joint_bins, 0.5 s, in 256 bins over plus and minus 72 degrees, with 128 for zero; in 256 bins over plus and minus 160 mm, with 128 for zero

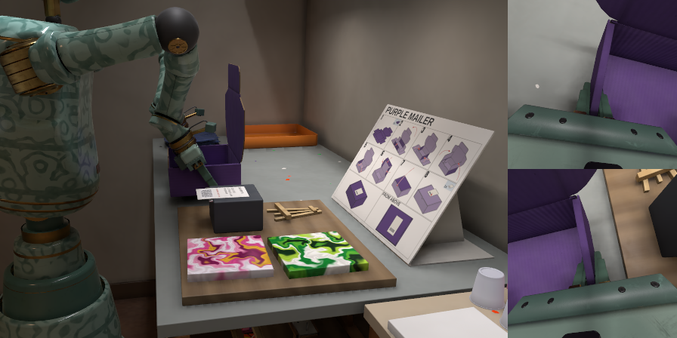R joints 117 17 -139 125 -156 70 -71, 457 -117 880, 53 -1 -84, -2 -100 0, 9. L joints 114 23 -137 126 -160 73 -78, 455 133 879, 54 0 -84, -2 -100 -2, 10. Torso joints 311. Base. Camera 319 -1292 1237, 20 94 -26, 98 -21 1

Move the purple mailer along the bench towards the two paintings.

122 133 133 100 144 110 104 15 124 125 132 99 147 110 112 16 128 128 128 128
